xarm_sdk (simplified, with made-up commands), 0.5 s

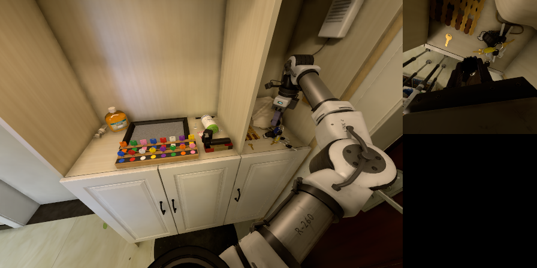R 680 -449 140, 1 -1 -100, 55 -83 1, 33. Base. Head -12 38. Camera 255 -18 460, 77 -17 -61, -21 -98 0
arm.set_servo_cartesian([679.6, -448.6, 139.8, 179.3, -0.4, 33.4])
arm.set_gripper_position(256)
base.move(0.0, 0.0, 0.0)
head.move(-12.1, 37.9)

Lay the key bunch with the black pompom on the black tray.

arm.set_servo_cartesian([619.0, -412.9, 150.8, 173.6, -5.4, 34.2])
arm.set_gripper_position(2)
base.move(0.0, 0.1, 0.0)
head.move(-12.2, 37.9)
